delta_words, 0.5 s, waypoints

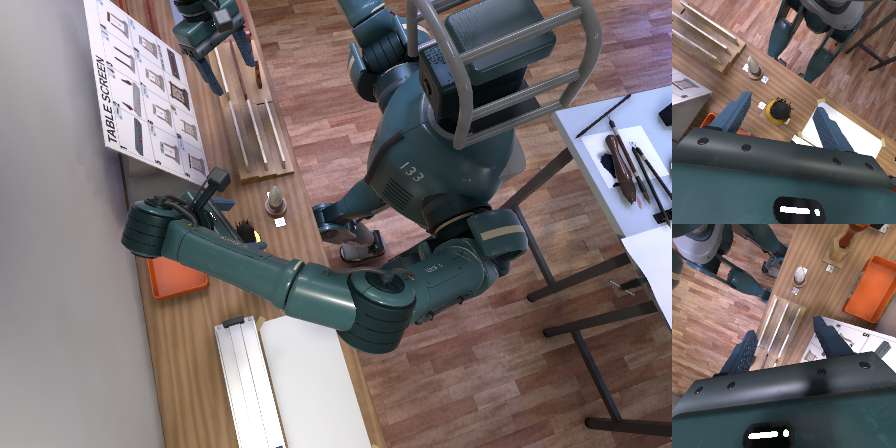R -124 671 561, 32 92 -23, -61 1 -79, 77. L -88 717 276, 45 82 36, 62 0 -78, 86. Base. Camera 986, 9 92 37, 99 -10 0

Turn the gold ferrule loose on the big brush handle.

R left 4 down 22 away 4 tipnear 6 cw 19 tipright 6 close 12 L down 50 tipaway 2 cw 9 tipright 2 close 3
